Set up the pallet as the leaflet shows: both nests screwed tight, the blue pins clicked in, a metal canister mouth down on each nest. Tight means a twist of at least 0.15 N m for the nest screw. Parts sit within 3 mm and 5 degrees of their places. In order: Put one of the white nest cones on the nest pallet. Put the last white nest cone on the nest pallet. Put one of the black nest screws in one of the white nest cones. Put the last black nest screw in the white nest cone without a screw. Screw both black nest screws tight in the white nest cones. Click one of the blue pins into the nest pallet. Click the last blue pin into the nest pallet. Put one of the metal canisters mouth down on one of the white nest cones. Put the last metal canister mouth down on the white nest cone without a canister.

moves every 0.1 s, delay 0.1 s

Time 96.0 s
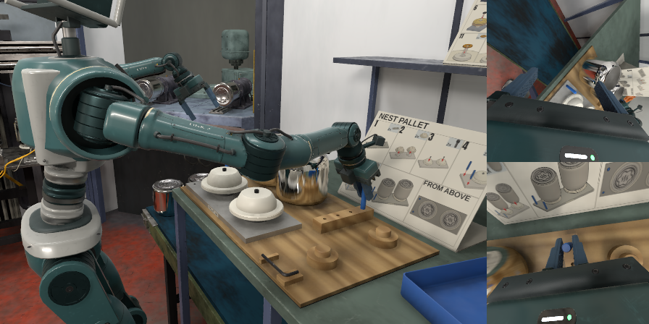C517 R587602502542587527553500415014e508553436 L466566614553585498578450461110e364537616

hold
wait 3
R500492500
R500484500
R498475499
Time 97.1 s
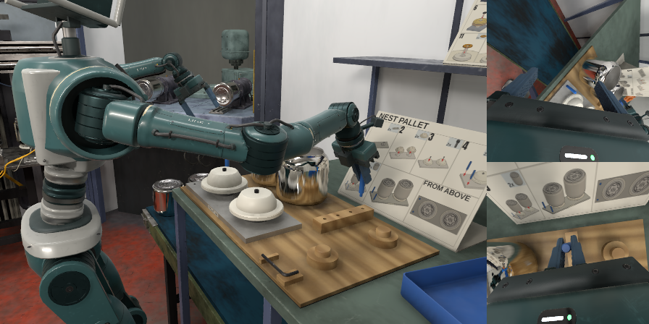C517 R583587500543586527553500415013e509547430 L466566614553585498578450461110e364537616

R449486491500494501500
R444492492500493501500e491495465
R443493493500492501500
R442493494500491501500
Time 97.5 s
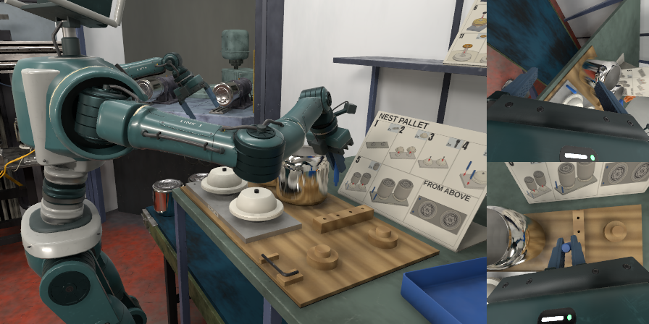C517 R562580497541586531560500420013e505545414 L466565614553585498577450461110e364536616

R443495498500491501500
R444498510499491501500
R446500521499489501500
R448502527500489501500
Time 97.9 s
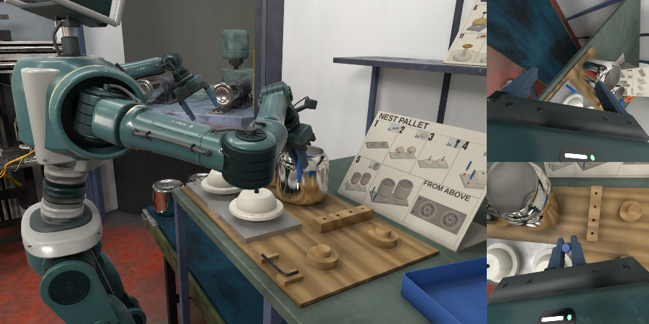C517 R536577497536586535571499429013e502544405 L466565613553585498578450461110e364536616

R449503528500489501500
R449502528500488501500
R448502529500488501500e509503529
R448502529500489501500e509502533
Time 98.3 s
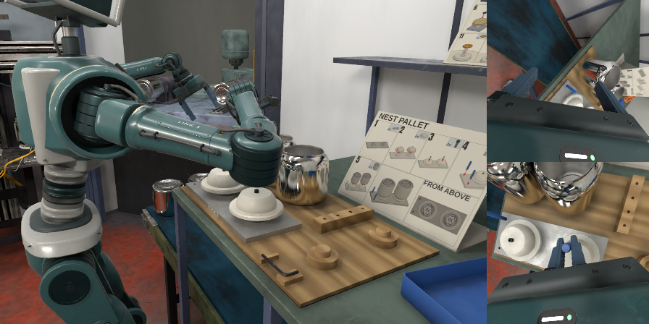C517 R514578509529587541582500443013e505547414 L466566614553585498578450461110e364536616

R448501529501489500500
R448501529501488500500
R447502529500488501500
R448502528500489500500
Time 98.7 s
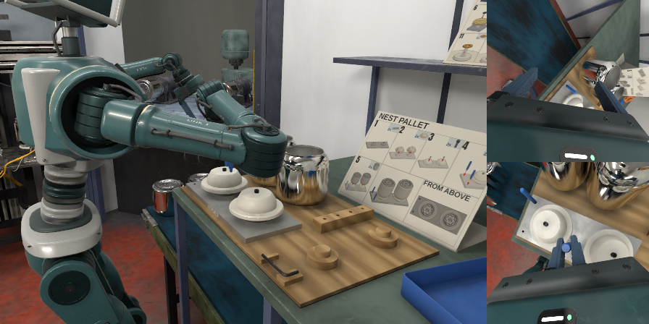C517 R491579523521586546591500458013e509549431 L466565614553585498578450461110e364536616

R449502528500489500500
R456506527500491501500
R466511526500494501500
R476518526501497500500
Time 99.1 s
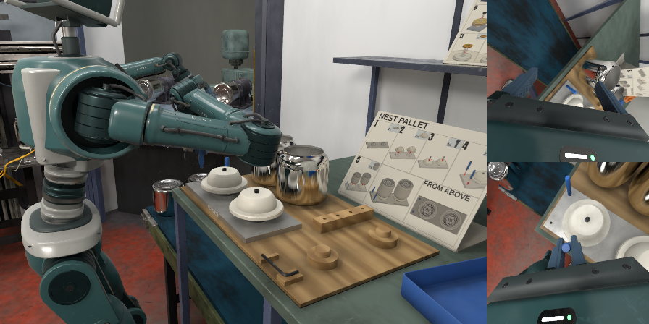C517 R469581535514587548596500472013e507551452 L466566614553585498578450461110e364536616

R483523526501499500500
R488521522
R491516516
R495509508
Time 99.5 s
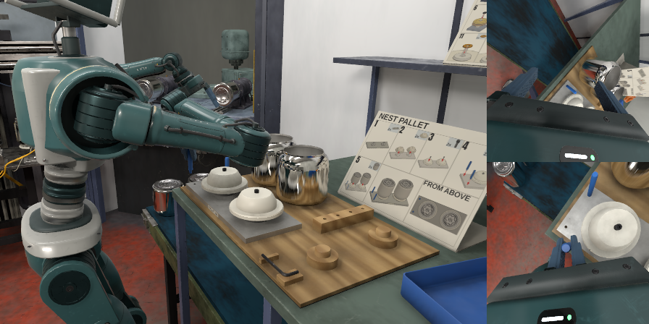C517 R460589547512587548597500475013e502556465 L466566614553585498578450461110e364536616

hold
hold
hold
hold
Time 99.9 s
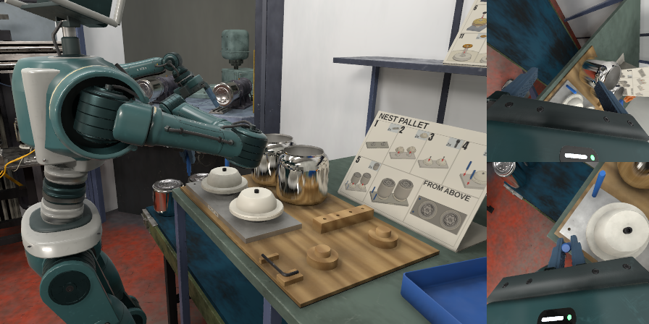C517 R459592549512587549597500475013e501557466 L466566614553585498578450461110e364536616

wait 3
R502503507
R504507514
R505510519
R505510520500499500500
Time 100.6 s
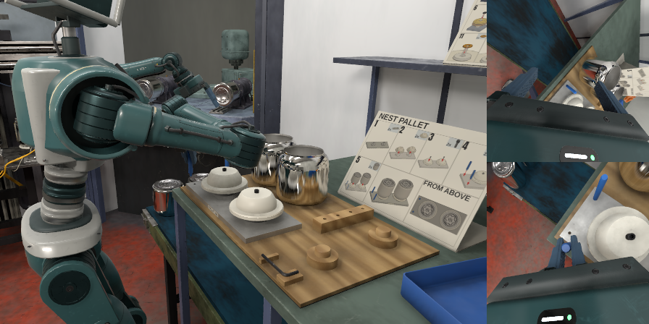C517 R460594553512587548597500475013e501558468 L466566614553585498578450461110e364536616

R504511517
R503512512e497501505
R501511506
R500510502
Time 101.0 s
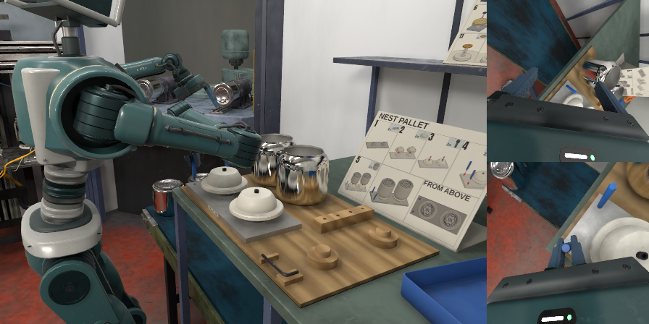C517 R462599559512587548597500476013e499559471 L466565614553585498578450461110e364536616

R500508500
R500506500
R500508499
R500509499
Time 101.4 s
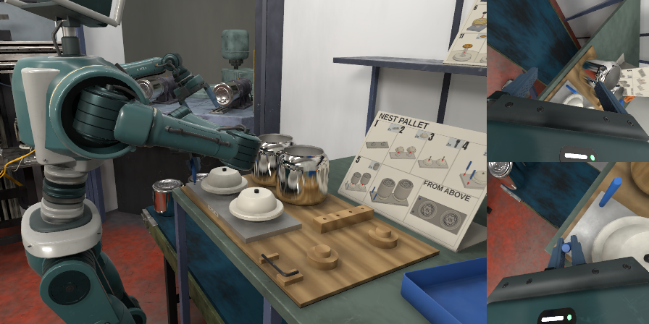C517 R462602560512587548597500476013e498560471 L466566614553585498578450461110e364536616

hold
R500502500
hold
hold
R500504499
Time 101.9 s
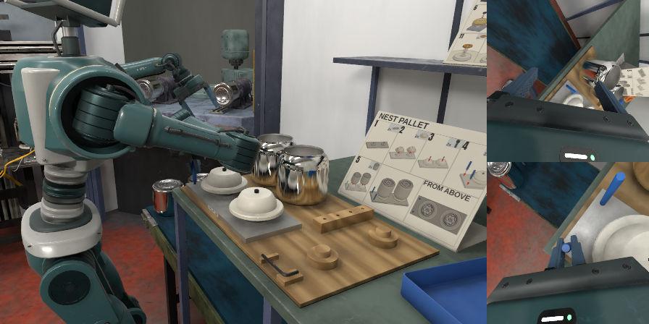C517 R462604560512587549597500476013e498561471 L466566614553585498578450461110e364536616

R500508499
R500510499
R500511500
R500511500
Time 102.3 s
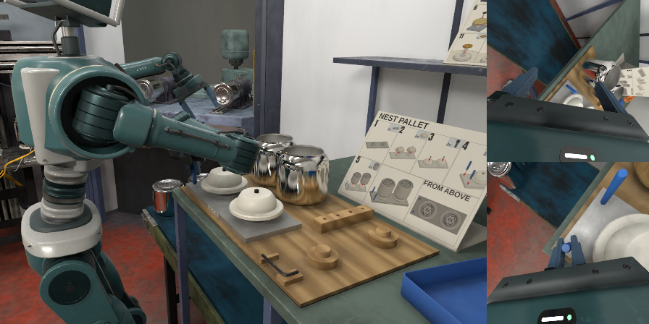C517 R462606559512586549597500476013e498562470 L466565613553585498577450461110e364536616

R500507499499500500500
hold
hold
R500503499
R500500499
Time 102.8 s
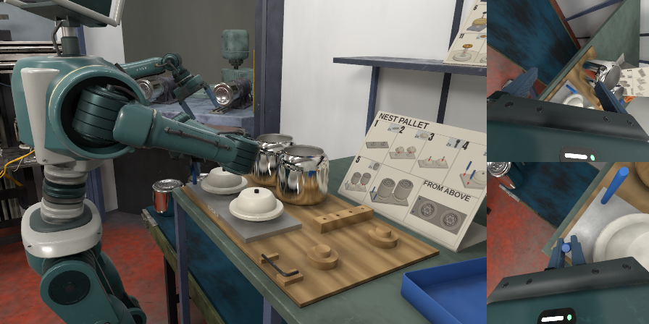C517 R462606560512586550597500476013e497563470 L466566613553585498578450461110e364536616

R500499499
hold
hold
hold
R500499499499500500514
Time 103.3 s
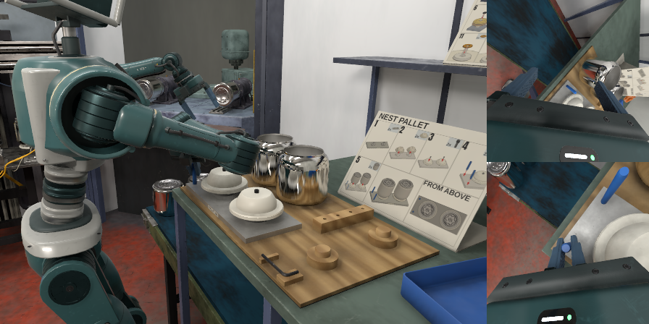C517 R462606560512586549597500476013e497563470 L466566614553585498578450461110e364536616

R500499499499500500512
hold
hold
R500498500500500500540 L501501500
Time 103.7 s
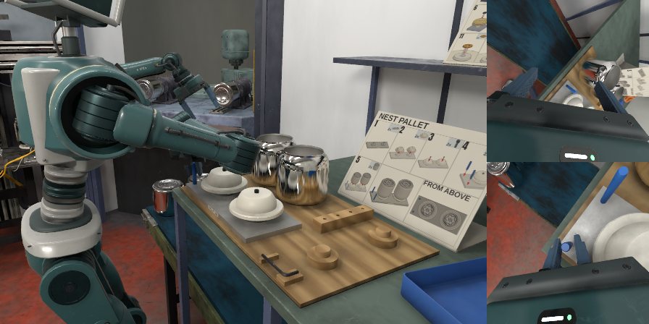C517 R462606559512587548597500476025e497562470 L466565613553585498578450461110e364536616

R500488498500500500540 L503501498498499501500
R500477496500500500540 L506502497495497502500
R500467494500501500540 L512503495492495503500
R502463493500504501540 L516504493489493504500
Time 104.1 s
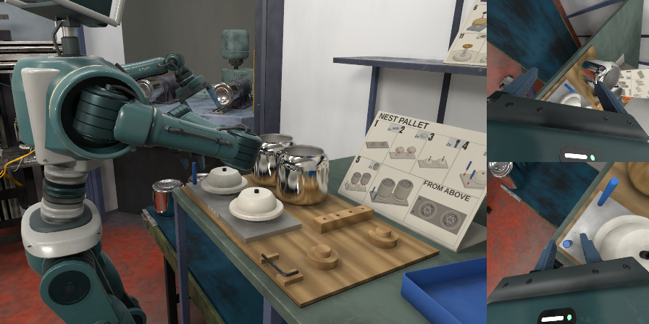C517 R462599558512587548597500476050e498560471 L468566613552585495580450467110e366537617

R512469494500512505540 L518504492487492504500
R522477496500520509540 L519504492487491504500
R530481496500526512537 L520505492487491504500
R533483496501530513500 L521505492486491504500
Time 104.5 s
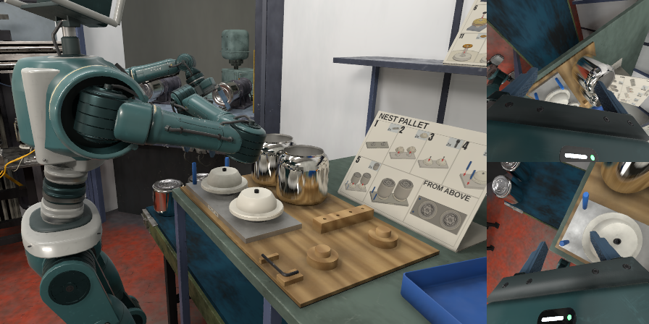C517 R469586555514588546589510455086e501555469 L476568609548586484586450487110e377539618

R534484497501531513500 L520504491486491505500
R534483497500531514500 L519504492487491505500
R532483496500530513500 L519503493487492504500
R532484496500530513500 L519504492487492504500
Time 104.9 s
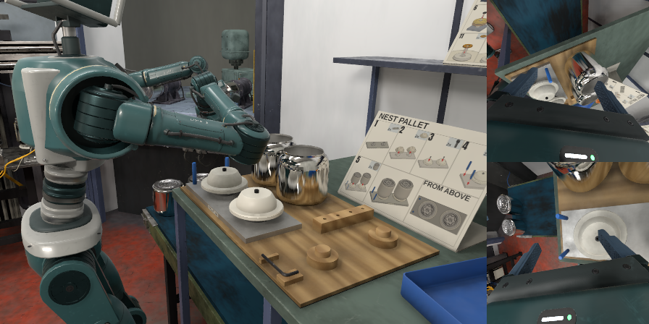C517 R484578553515590540554526420110e502554466 L485570606544585472589456509110e388541617

R533486497500531513500 L520504492487491504500
R534487498500531513500 L521504491486491504500
R535492502501531513500 L520503492486491504500
R536498505501530513500 L520503492487491504500
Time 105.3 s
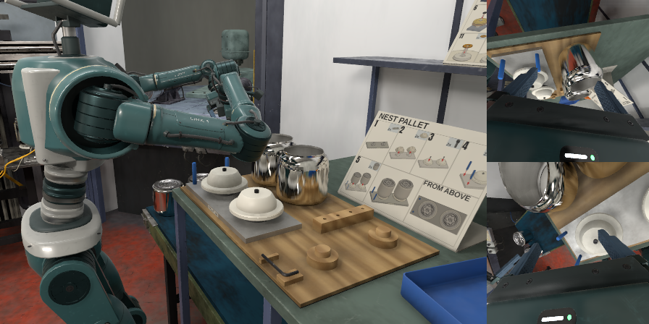C517 R498572552513593534505534406110e503552466 L494572602544581460589467530110e397543615

R537501506500531513500 L521503492487491504500
R538501506500531513500 L521503492486491504500
R538501506500531513500 L521503492486491504500
R537501507501531513500 L520503493487491504500
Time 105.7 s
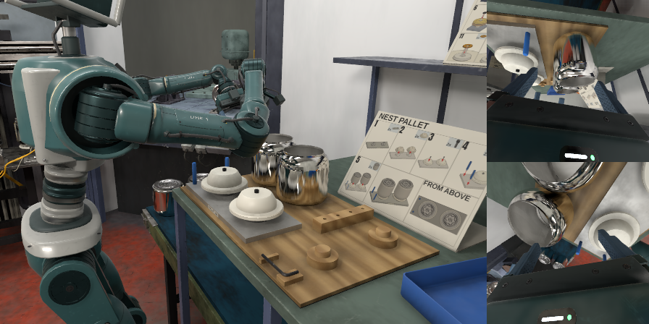C517 R515572554508595529454530416110e502551469 L504573598545574449586481548110e406545612

R537501507501530513500 L519503493487492504500
R535501507500529512500 L518502493488492504500
R530501506500525510500 L514502495491494503500
R524500505501520508500 L509501497494496502500
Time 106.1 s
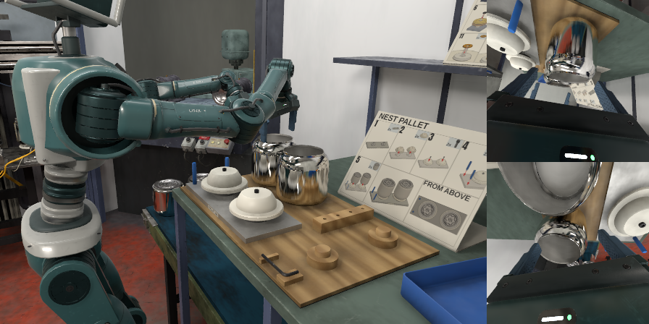C517 R531572557501596528417516446110e500545477 L512574595547566442580496560110e414547609

R514499503501511504500 L504500498
hold
R501500500500500499500 L500500500
hold
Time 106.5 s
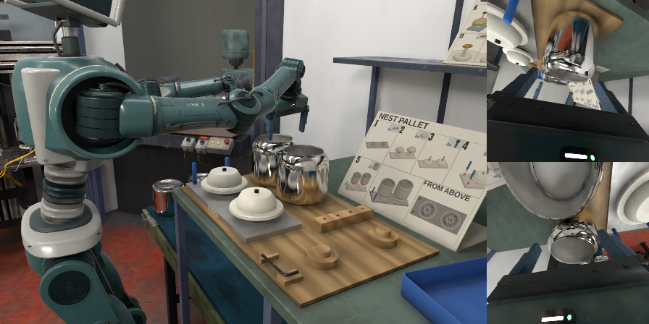C517 R536572558499596529410512458110e498540481 L513574594548565440578500562110e416548607

R500502500 L501502500499500499500
R501510500 L504511498493500495500
R502520500500500499500 L507521495487500490500
R503528501 L509528494483500487500
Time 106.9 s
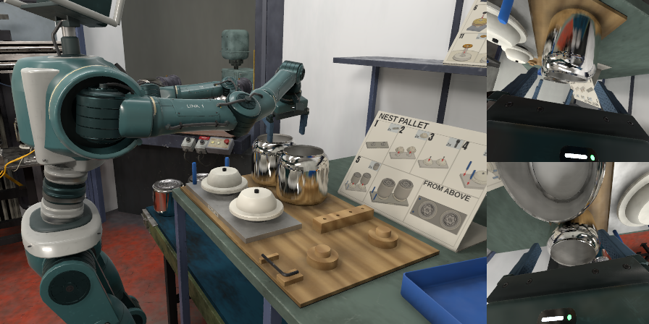C517 R536575558500596528410512459110e498541481 L515578594551557436579500562110e416550607

R503531501501499499500 L509530494483500487500
R501530502501499499500 L507530495488499491500
R498527504 L505528495495499496500
R495520508 L506520493
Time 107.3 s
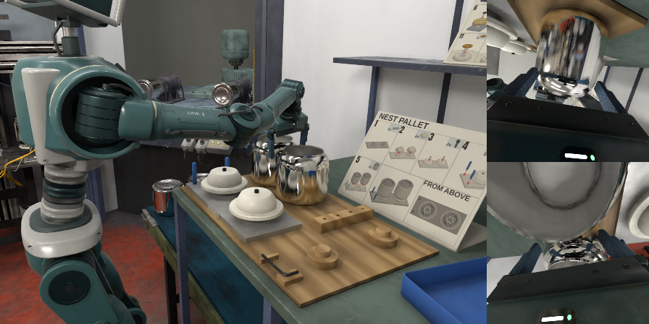C517 R537589559501596529410514458110e497548480 L518591591558535427578500562110e418563601

R494513510 L507513491500500500500
R494507510 L507507489500500500500
R491505512 L509506488
R491503513
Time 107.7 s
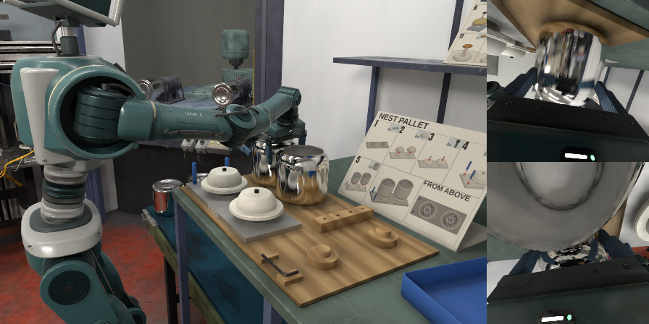C517 R536593560503596528410514459110e495549482 L519595590559534426578500562110e421566598

L509503487
R491503513
hold
R491501513 L509501487
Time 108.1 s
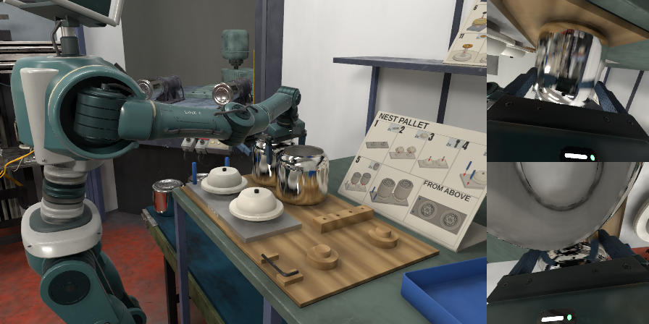C517 R536593561503596526410514459110e494548484 L519596590558534426578500562110e421566598

R491492513 L509492488
R490480512 L508480487
R486460509 L503461484
R480447506505498500500 L498449480500500498500
